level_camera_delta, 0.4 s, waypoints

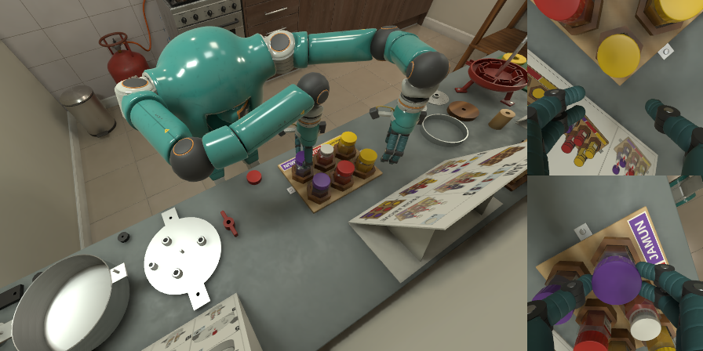R 88 561 457, 0 100 0, -8 0 100, 40, tips 0 -29 145, 12 28 147, -12 29 146. L 327 533 454, 2 100 -4, 32 3 95, 62, tips 0 40 145, 12 -38 146, -12 -39 147. Base. Camera 1464, -5 82 58, 100 6 0

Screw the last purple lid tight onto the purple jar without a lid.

R500509500500500500485t500523492i500480495m500480495 L500500500500500500499t500500500i500500500m500500500
